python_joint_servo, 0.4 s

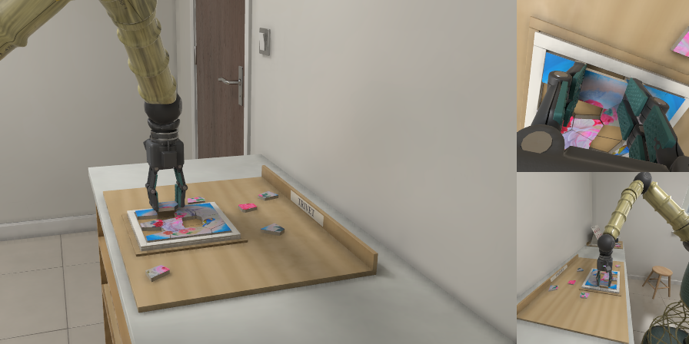R joints 134 13 39 114 -54 -46 -26, 635 -3 861, 0 -1 -100, 100 3 0, 51. Torso joints 531. Camera 365 -1326 1342, 34 89 -29, 94 -35 2
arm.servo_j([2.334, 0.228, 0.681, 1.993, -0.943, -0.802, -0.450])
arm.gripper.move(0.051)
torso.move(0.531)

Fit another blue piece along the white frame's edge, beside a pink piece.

arm.servo_j([2.332, 0.225, 0.681, 1.992, -0.940, -0.802, -0.446])
arm.gripper.move(0.047)
